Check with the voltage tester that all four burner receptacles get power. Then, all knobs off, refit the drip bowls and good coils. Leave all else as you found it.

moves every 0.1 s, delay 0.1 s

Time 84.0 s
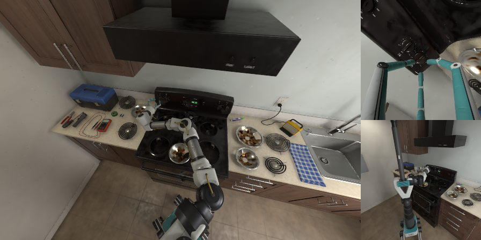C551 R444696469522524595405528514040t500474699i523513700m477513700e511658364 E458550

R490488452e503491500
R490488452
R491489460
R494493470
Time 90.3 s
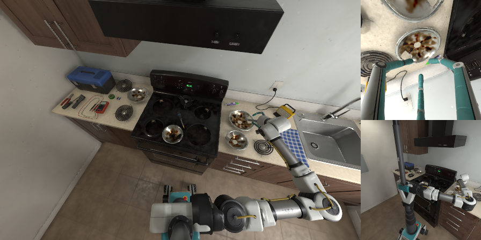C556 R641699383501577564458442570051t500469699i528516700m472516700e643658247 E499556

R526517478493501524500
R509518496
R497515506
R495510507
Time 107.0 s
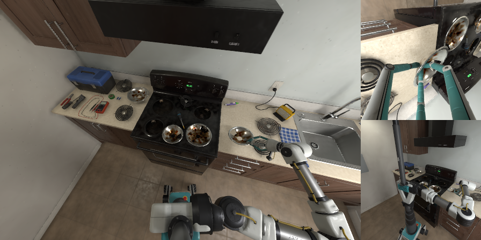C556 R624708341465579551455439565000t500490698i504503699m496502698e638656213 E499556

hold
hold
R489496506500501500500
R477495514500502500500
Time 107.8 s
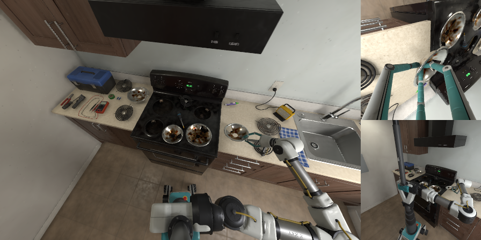C556 R616706347466579552456438566000t500490698i504503699m496502698e640655220 E499556

R437495555501504501500
R436497554502504500500
R433497551502504500500
R431498547502504500500
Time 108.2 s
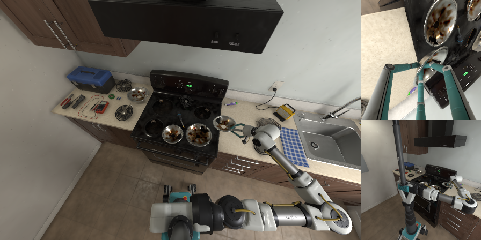C556 R596704365468579553460438568000t500490698i504503699m496502698e643656242 E499556

R427499542501504501500e489507570
R424500537501503501500
R422499532502503501500
R420500526502503500500
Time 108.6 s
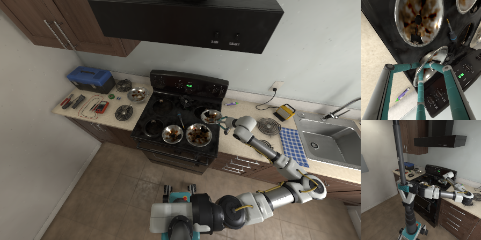C556 R569704384471578555464438569000t500490698i504503699m496502698e639659267 E499556

R418501520502503500500
R417501515501503500500e465507563
R416502510501503501500
R416501505501504501500
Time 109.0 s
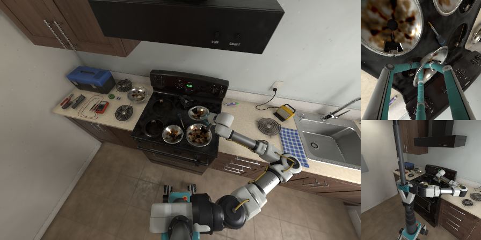C556 R542705392473578557466437570000t500490698i504503699m496502698e629662291 E499556

R415503499
R416504493501503500500e447508552
R417504487501503500500e446505547
R417504482502504500500
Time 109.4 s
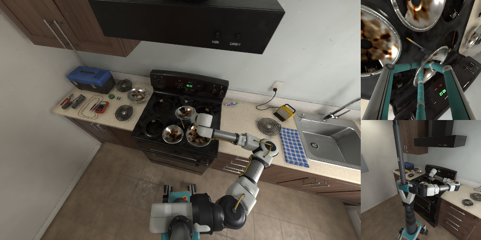C556 R517706394475577558469437571000t500490698i504503699m496502698e612664311 E499556

R419506476502504501500
R420508471502504501500e435510535
R423511465501504501500e433509530
R424512464501505501500e428509526
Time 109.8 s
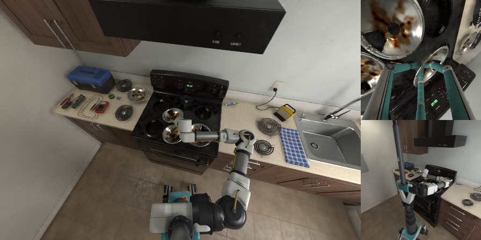C556 R490709388477577560472436571000t500490698i504503699m496502698e591667326 E499556

R423514471501505500500e423512521
R422517482501505500500e420512516
R427523494501504500500e426513509
R437528500501503501500e438515503
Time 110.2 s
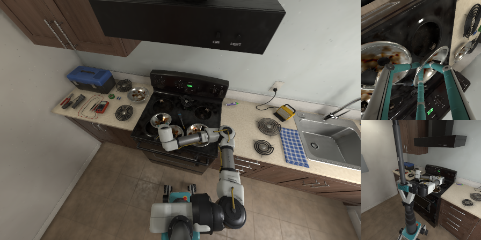C556 R460714378481576562477435572000t500490698i504503699m496502698e564670335 E499556

R460529502501502501500
R481527501
R496521500
R500514499
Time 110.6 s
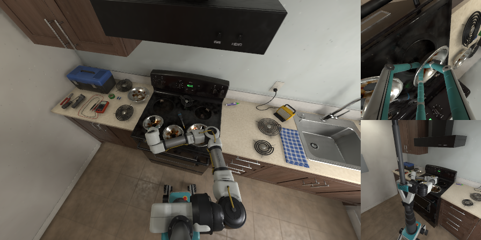C556 R445724378483576563480435573000t500490698i504503699m496502698e548675336 E499556

hold
hold
hold
hold
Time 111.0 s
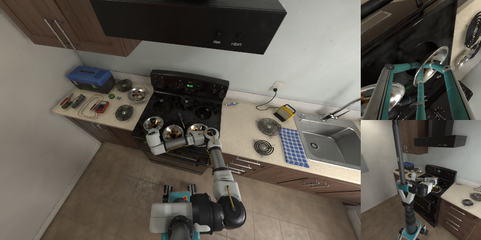C556 R445728378483575563480434573000t500490698i504503699m496502698e548678335 E499556

R500510498
R501521497
R501527496500499499500e503512497
R501523496i486491493
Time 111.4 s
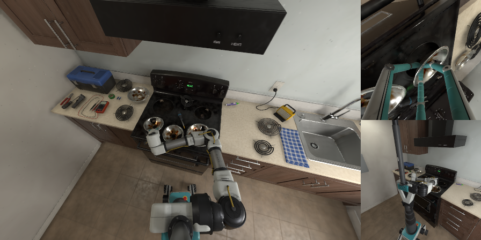C556 R445731378483575563480434573000t500490698i504503699m496502698e548679335 E499556

Rt500505498i493495495m507496496
R500503497500500500500t500495501i506503499m495503500
R500496497t500488501i514508500m486508501
R500494495t500487501i515508501m486508501
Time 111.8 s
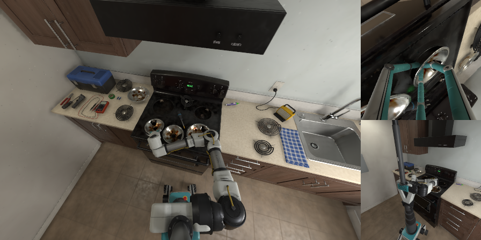C556 R445737377482575563479434572003t500490698i505504698m495503698e549682334 E499556

R501493492t500487501
R502492487t500487502
R503489483t500486502
R503486480t500485502
